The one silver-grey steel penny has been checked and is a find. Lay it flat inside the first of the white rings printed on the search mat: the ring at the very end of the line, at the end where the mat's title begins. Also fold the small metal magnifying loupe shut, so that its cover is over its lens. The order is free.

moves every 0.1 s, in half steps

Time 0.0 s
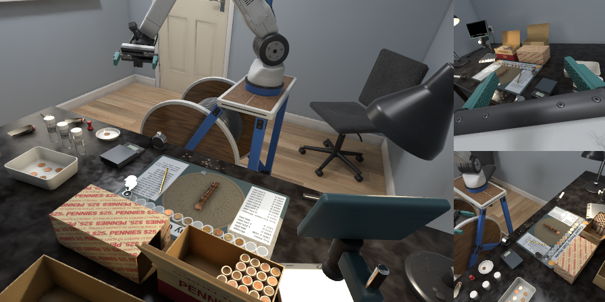C533 R429573480514507401401495486110

hold
R508506492502500500500
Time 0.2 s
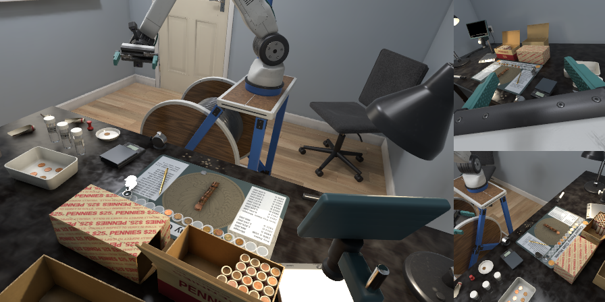C533 R429573480514507401401495486110

R520514481504500499500
R535522465508502500500
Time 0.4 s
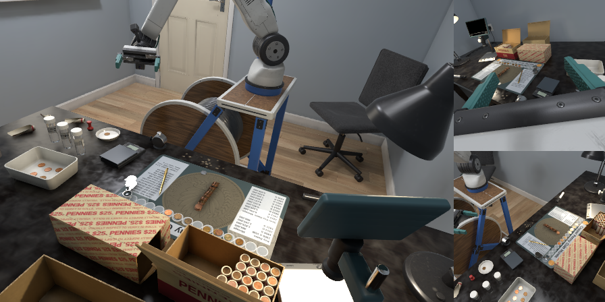C533 R432575477514509401401496486110

R546530452515504501492
R557536444518504500500
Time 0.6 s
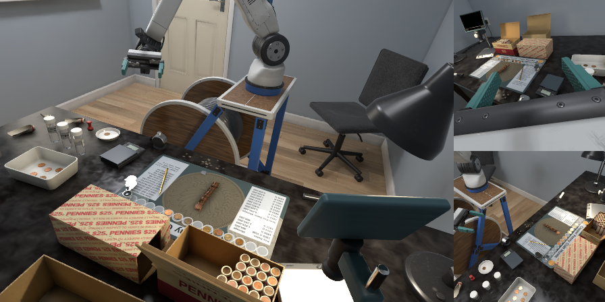C533 R438579471512515402401496487102

R562540440520504499480
R564544438523506501500
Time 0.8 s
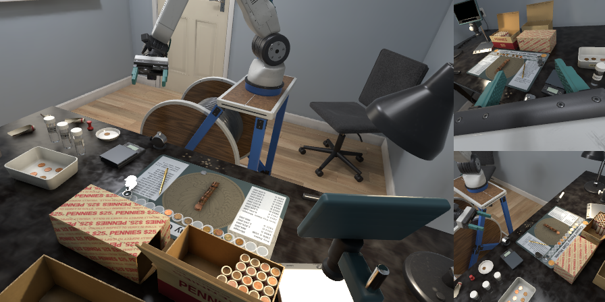C533 R443582466511521403401497488082

R564542438525506500481
R564544440525506500500
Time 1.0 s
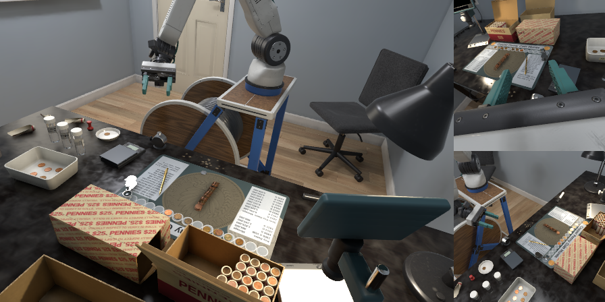C533 R452588457508532406400498491063

R562544440527506500481
R562544438527506500500
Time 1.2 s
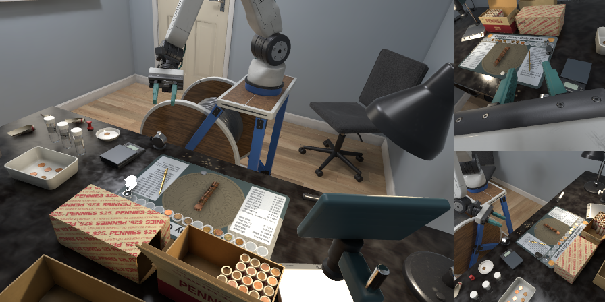C533 R459593451506542409400499493044

R562544440527506500483
R562546440527504500500
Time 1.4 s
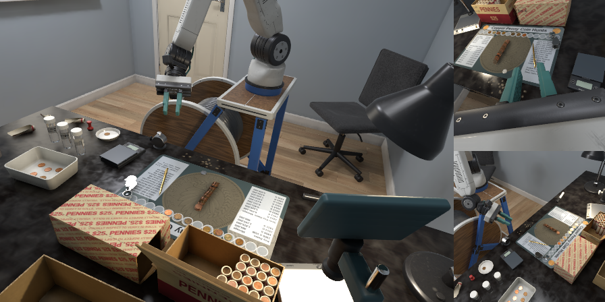C533 R466598444504551414400500495026

R563546442527504500500
R561548443525506500500
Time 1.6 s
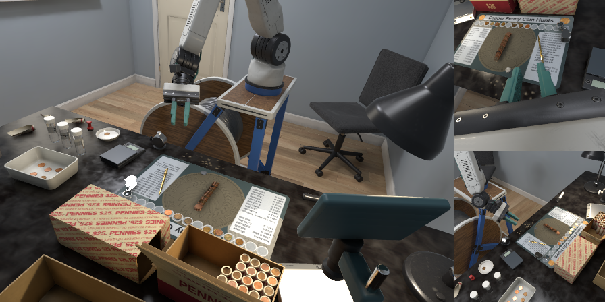C533 R472604437502559419400500497026

R561550445523506501500
R559552445523504501500
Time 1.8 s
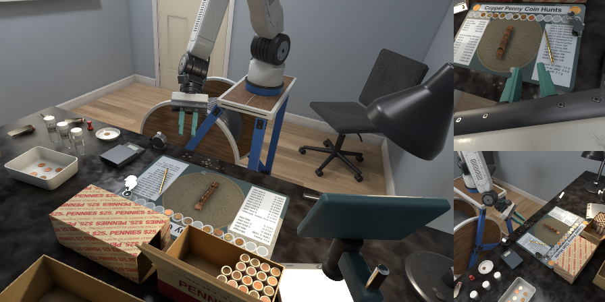C533 R479610431501566425400500499026

R557554446521504501500
R552556451515504501500
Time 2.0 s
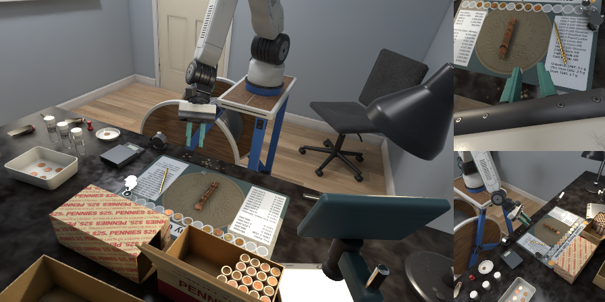C533 R485616425499571430400500501026

R545556457510502500500
R534548468
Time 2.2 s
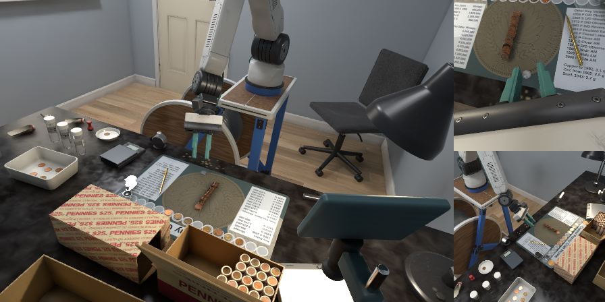C533 R489621421499573432400500502026

R522536479
R512522489
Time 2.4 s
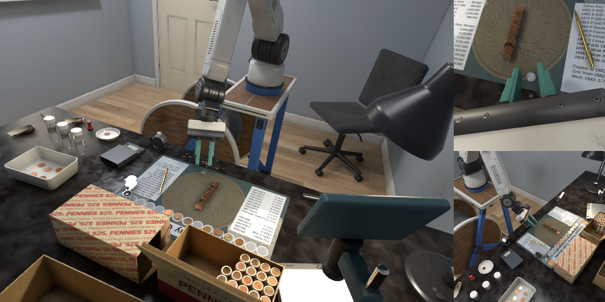C533 R492625418499573432400500502026

hold
R500500500
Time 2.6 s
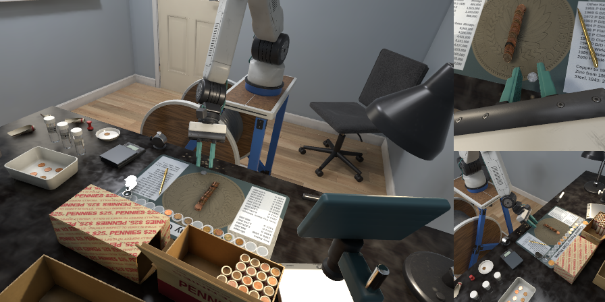C533 R492626418499573432400500501026

hold
hold
R500506500
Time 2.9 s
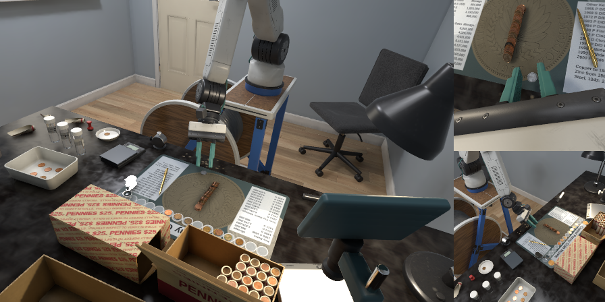C533 R492626418499573432400500501026

R500518500
R500522500
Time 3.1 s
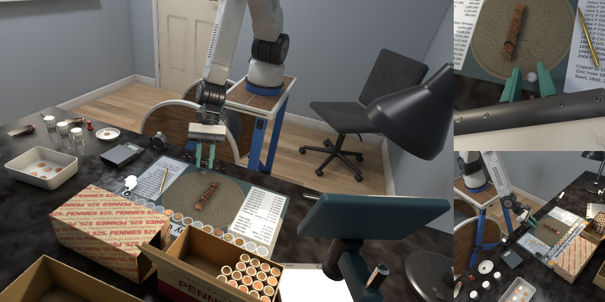C533 R492627418499573432400500502026

R499518502
R498514500
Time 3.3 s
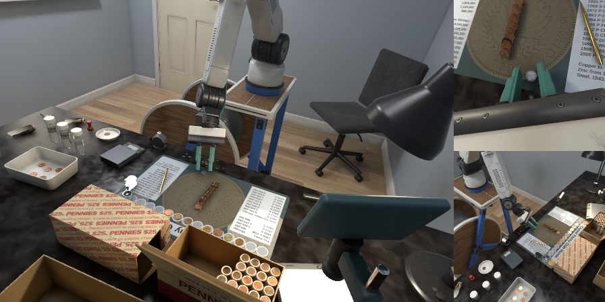C533 R492630418499573432400500501026

R500510500
R502506500
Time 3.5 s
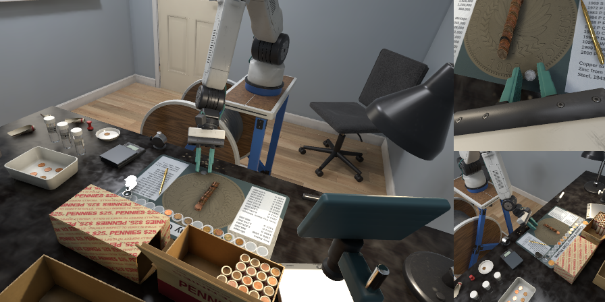C533 R492631418499573432400500501026

hold
R500504500
hold
R500504500500500500494
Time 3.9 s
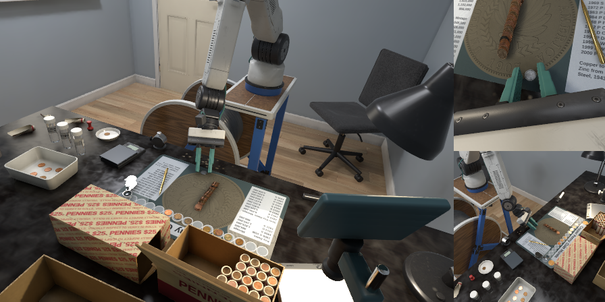C533 R492631418499573432400500501026

hold
hold
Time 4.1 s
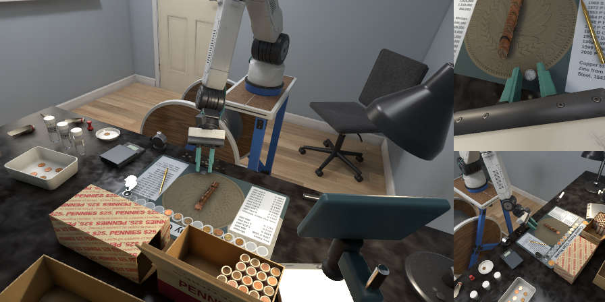C533 R492631418499573432400500501021

hold
R500504500502500500494
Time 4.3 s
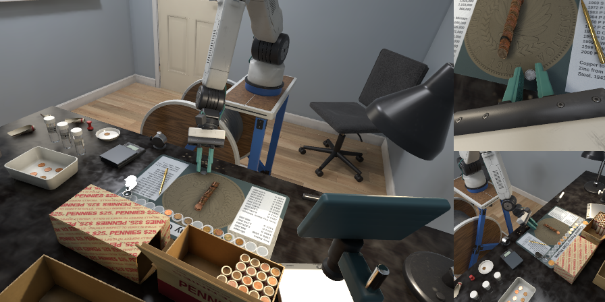C533 R492631418499573432400500501021

hold
R500504500500500500494
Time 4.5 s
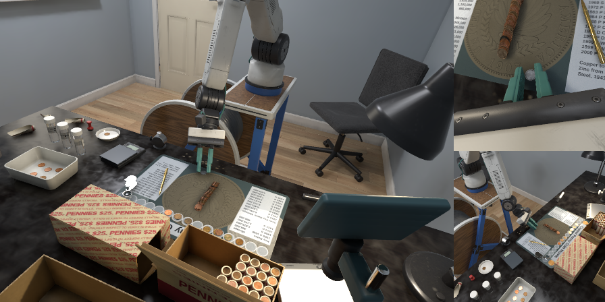C533 R492631418499573432400500501018

hold
hold
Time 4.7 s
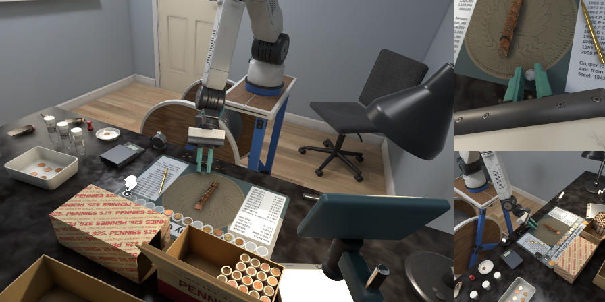C533 R492631418499573432400500501018

R504484493502500500490
R509462484
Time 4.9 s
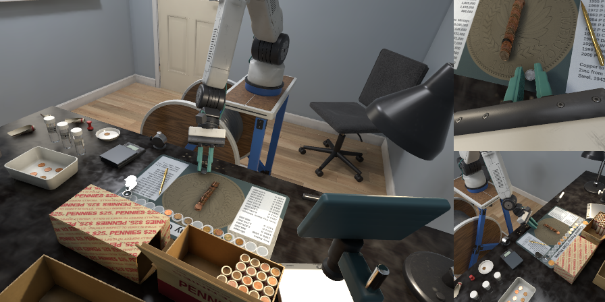C533 R493629417499573432400500501018

R522450462500498500500
R533454439500496500500
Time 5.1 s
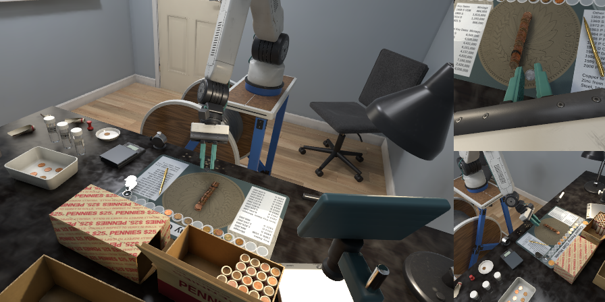C533 R496623412500573432400500500018

R545470422498492500500
R551484410498488500500
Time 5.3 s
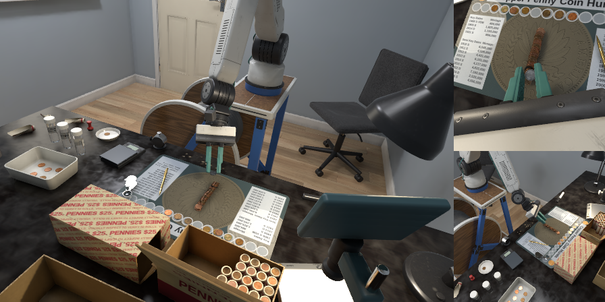C533 R501621403502573432400500497018

R554494405498484499500
R552498408498484499500
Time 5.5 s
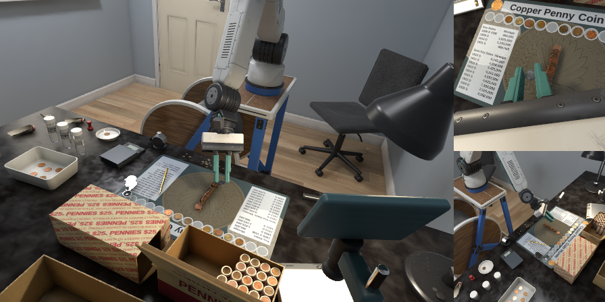C533 R506620392507573432400500491018

R553500410498484500500
R553498410498484500500
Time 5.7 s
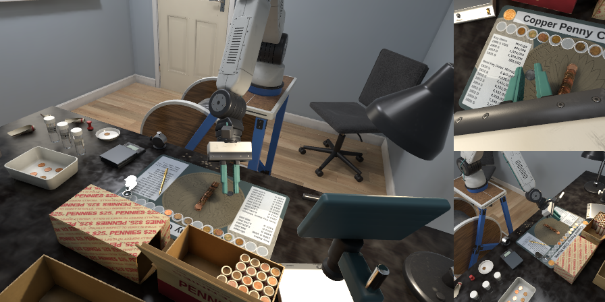C533 R513620382511572432401500485018

R552498408498484499500
R552498408498486499500
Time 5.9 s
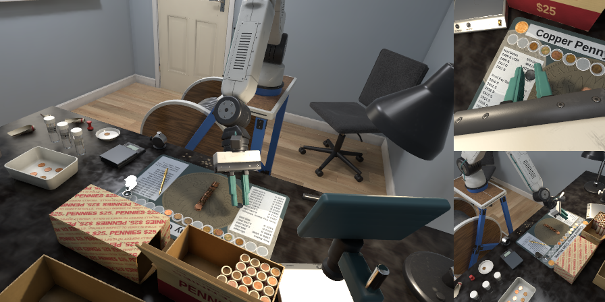C533 R517620374514572432402500480018

R552502408496488499500
R551510410496488501500
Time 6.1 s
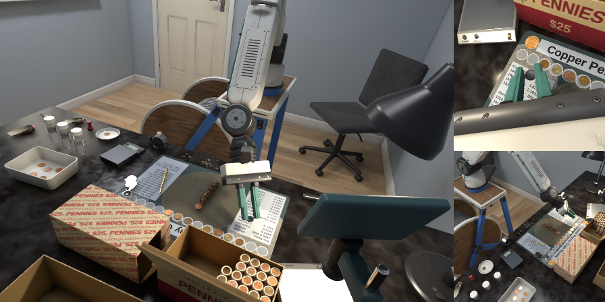C533 R524621361518571432403500474018

R542526425
R532538441
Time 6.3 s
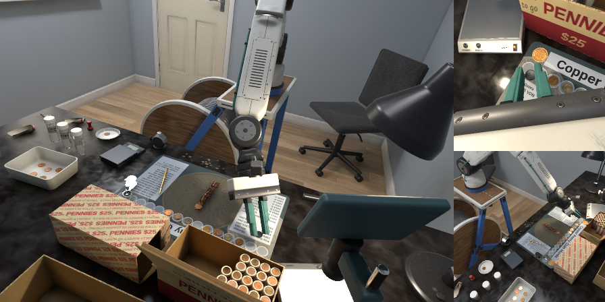C533 R528624354519571432404500472018

R519538465500500498500
R507532484
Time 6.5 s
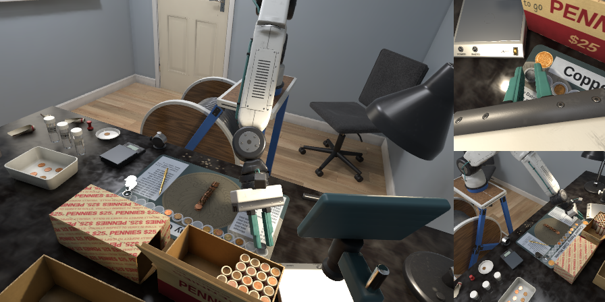C533 R530628350520571432404500472018

R503520493
R503514497
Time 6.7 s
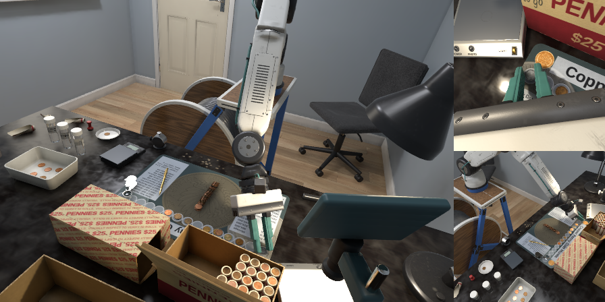C533 R530631350520571432404500472018

R500506500
hold
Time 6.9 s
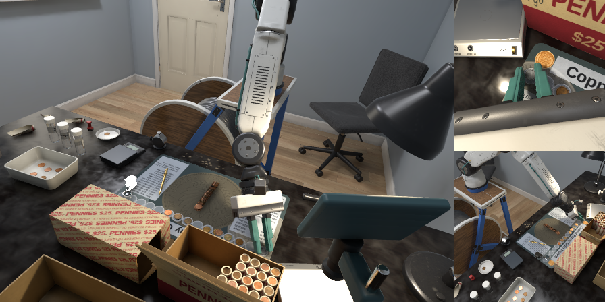C533 R530631350520571432404500472018

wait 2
R500500500500500500510
R500500500500500500509
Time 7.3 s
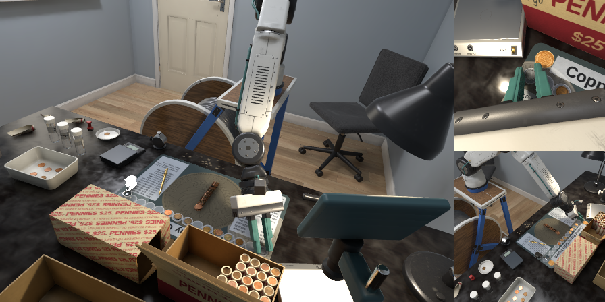C533 R530631350520571432404500472018

hold
hold
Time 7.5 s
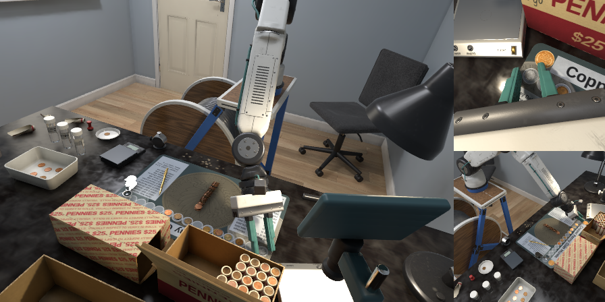C533 R530631350520571432404500472028

hold
hold
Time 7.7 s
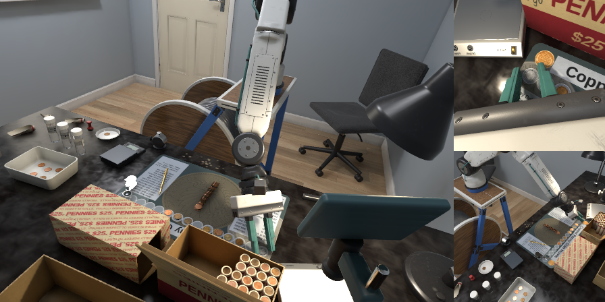C533 R530631350520571432404500472027

hold
hold
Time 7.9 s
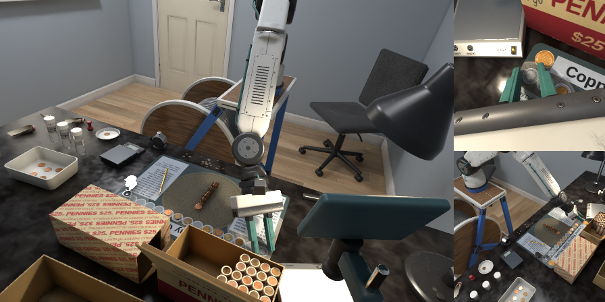C533 R530631350520571432404500472027

R496482507
R487460515
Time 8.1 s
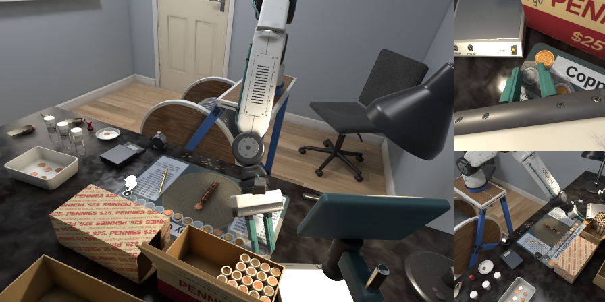C533 R530631350520571432404500472027

R467446526
R448448535500502500500
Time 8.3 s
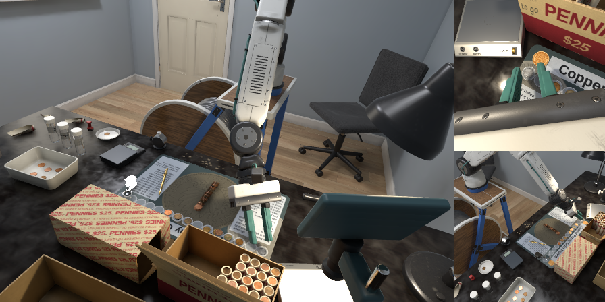C533 R527624353520571432404500472027

R430458543500504500500
R417472548500506500500
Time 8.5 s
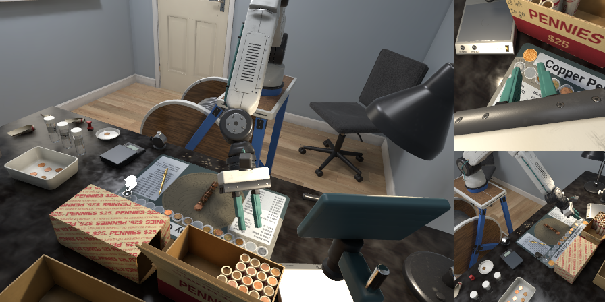C533 R519619358518571432403500474027

R411486549500506500500
R409496550500506500500
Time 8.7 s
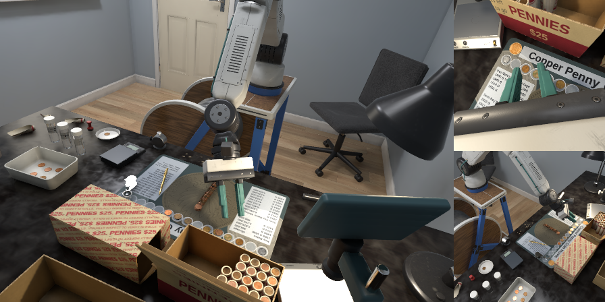C533 R509617363517571431403500476027

R407500548500508500500
R407500548498508500500
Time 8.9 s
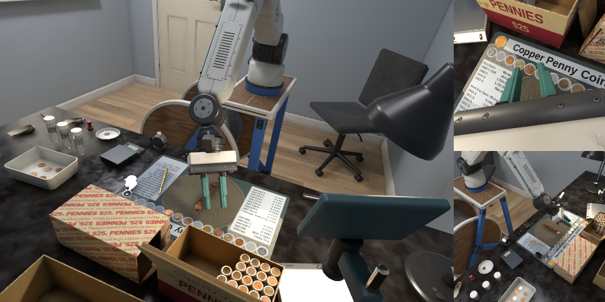C533 R499617369515571431402500479027

R408500546498508500500
R408500548500510500500
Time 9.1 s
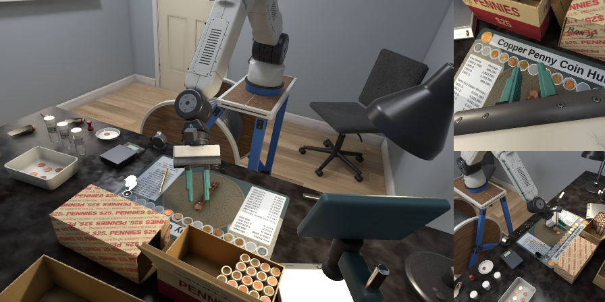C533 R489617374513570430402500482027

R407498548500510500500
R407500548500508500500
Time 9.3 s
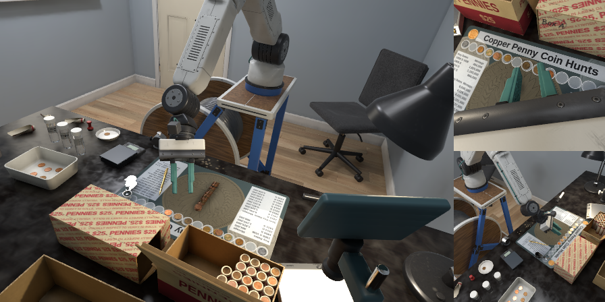C533 R478617379510570429401500486027

R408502548500508500500
R406500546498508500500
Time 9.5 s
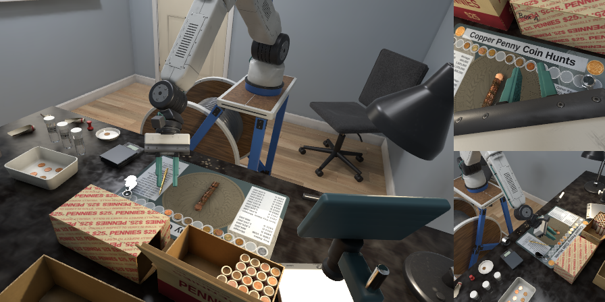C533 R468617385508570429401500489027

R406500546498508500500
R407502548500508500500
